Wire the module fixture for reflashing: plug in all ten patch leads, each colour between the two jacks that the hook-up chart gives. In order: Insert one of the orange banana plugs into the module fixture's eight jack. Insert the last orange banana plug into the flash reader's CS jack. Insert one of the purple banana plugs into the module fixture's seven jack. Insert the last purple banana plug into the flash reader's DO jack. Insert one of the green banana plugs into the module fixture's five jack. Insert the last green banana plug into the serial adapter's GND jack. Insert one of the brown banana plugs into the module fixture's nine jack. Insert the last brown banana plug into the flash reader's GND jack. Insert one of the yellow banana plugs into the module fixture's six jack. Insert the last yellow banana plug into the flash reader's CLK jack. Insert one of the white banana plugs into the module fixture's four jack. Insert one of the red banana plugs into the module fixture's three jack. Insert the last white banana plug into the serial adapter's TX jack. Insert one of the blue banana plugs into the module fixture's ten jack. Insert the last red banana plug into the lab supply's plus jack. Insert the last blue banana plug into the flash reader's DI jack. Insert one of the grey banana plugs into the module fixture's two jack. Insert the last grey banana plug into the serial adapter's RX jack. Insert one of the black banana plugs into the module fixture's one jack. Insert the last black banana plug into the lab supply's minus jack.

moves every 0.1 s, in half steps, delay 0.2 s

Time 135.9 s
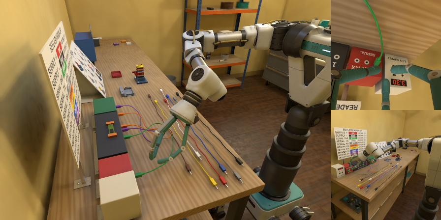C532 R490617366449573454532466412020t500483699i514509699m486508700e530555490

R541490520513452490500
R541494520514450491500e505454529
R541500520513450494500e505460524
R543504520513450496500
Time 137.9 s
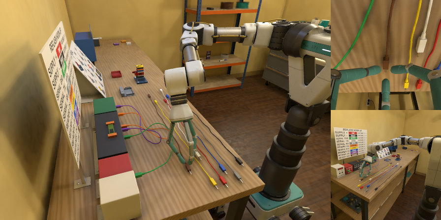C532 R517634378516586452596474485020t500483699i514509699m486508700e531549499

R504516503501512502500
R505524502
R504524500
R504522498
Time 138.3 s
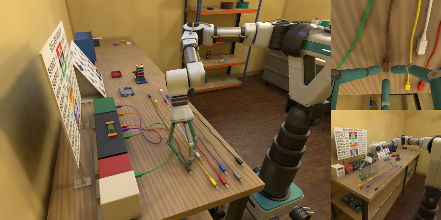C532 R517635379514587452595475482020t500483699i514509699m486508700e531550499

R504520498
hold
hold
hold
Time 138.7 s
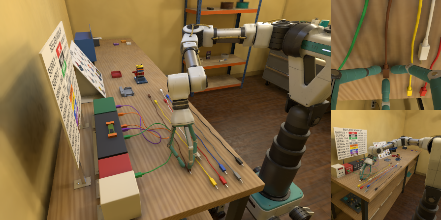C532 R517639379513587452595475480020t500483699i514509699m486508700e531552499

Rt500502500i499499500m503499500
R502500499t500504500i497498500m504498500
Rt500504500m504498500
Rt500504500i497498500m505497500
Rt500499500i497498500
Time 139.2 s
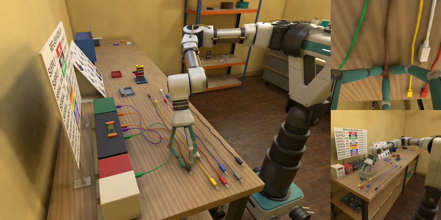C532 R517640379513587452595475480015t500486699i513507699m488507700e531552499

Rt500501500i500499500m502499499
Rt500505498i494497498m507495497
Rt500508498i492495497m510494496
R503496501t500507498i492495497
R502478504501502502500
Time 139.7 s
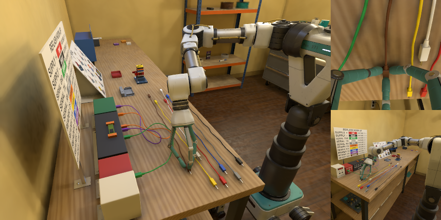C532 R517639379513587452595475480013t500487699i511507699m489507700e531552499

R498454510501504502500t500506498m507496498e501472517
R487428524500516500500t500507497i492493496e506458535
R480414541500528500500t500508497i490491496m505497498
R471418556500540500500
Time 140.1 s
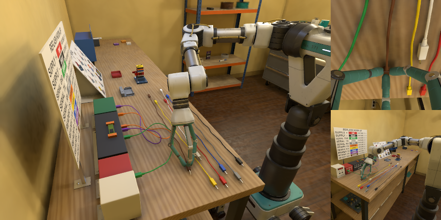C532 R517637379512587452595475480006t500489699i510508699m496502697e531551501

R468430564500546500500i491490496
R464444568497550499500
R460454570497550499500
R457462572496552500500e530490577
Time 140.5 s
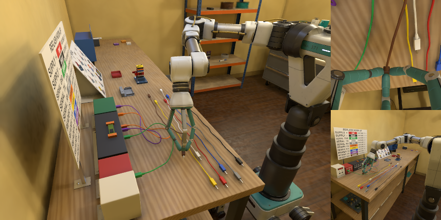C532 R512625387503587450589476462004t500490699i510507699m497502697e533543510

R456470574496550500500e530490568
R453476573496550502500
R451480574495550503500
R450488572495550503500i491489496m504499499
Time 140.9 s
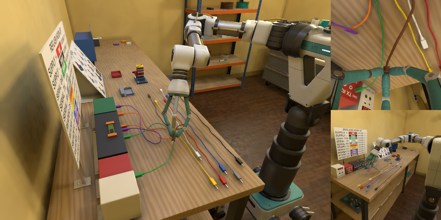C532 R504618399489586450575474439004t500490699i510507699m497502697e538541522

R450492572493550503500
R447494570494550505500
R446498568492550506500
R445504566493550508500i491488495
